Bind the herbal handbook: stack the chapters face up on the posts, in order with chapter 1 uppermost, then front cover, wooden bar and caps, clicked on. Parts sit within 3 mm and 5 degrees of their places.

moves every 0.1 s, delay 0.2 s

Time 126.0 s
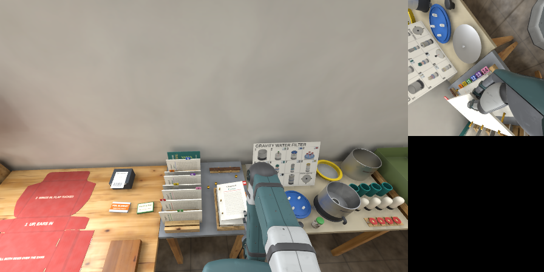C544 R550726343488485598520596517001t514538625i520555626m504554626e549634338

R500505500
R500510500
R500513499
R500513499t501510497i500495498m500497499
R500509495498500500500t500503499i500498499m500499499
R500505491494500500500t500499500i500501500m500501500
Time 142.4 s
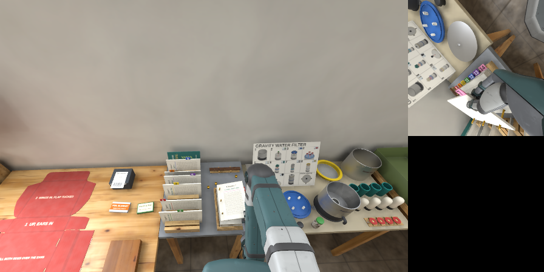C544 R549728343492483598512598518001t516537625i521553626m505555625e547636337

R501506490487500500500t500497500i500503500m501503499
R500507490483500500500t500496500i500504500m501504500
R500509492480500501500t500496500m500503500
R500511494480500501500t500498500m500501500
R500508496484500500500i500500499
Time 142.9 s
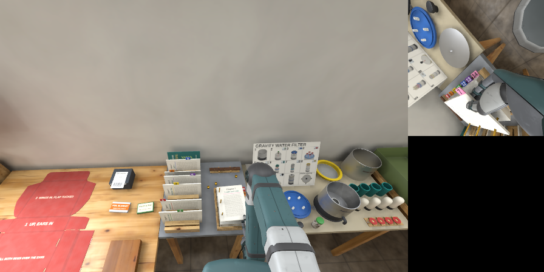C544 R550733339492499600512599502007t516535625i522557626m505558625e547633338

R501504495489500500500t500499500i500504499m500503501
R501499485494500500500m499503501
R501497476t499500499i499503499
R501497480500501500500
Rt499501500i500499500
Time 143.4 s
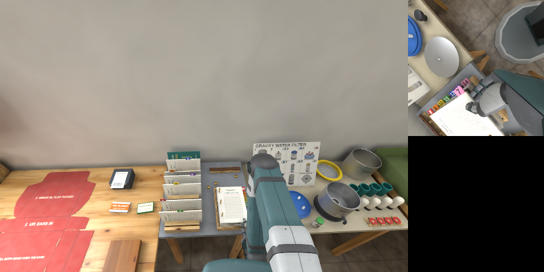C544 R550737335492523597512597478014t516532625i522562625m505560625e548623339

hold
R500500501500500500500
R500497501500499499500i500499500
R501483504500495495500
R501467509500490491500
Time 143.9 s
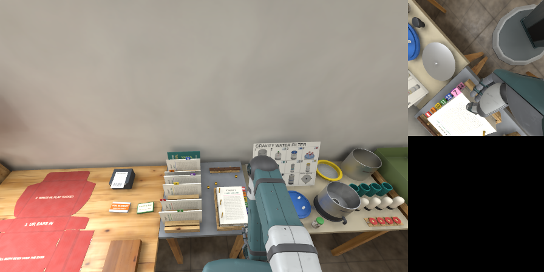C544 R550736330493523597511597478013t515533625i522561625m504561626e548626339

R500458514499485486500
R497459519499480483500
R492470528499476481500
R487482535500474480500
R483489540500473480500
